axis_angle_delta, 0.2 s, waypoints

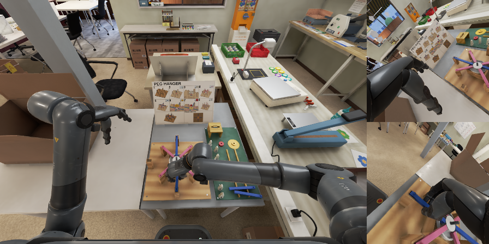R 358 30 95, 2 -1 -100, -8 100 -1, 14, tips 17 32 124, 25 63 125, 6 62 125, -13 42 57. L 460 254 342, -1 0 -100, -94 34 1, 96, tips 17 13 122, 29 -106 123, 6 -107 125, -18 -107 121. Base. Head 0 49. Camera 129 1 759, 66 0 -75, 0 -100 0

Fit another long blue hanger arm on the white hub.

right position: 0.0 -0.1 0.0; rotation: -0.97 0.05 0.25 0.3; gripper: 1.8; thumb: 0.0 -0.2 0.0; index: 0.0 0.2 0.0; middle: 0.0 0.2 0.0; ring: 0.0 -0.1 0.3
left position: -0.1 -0.2 -0.1; rotation: 0.67 -0.74 -0.06 0.4
base: 0.0 0.0 0.0
head: 0.0 -0.5
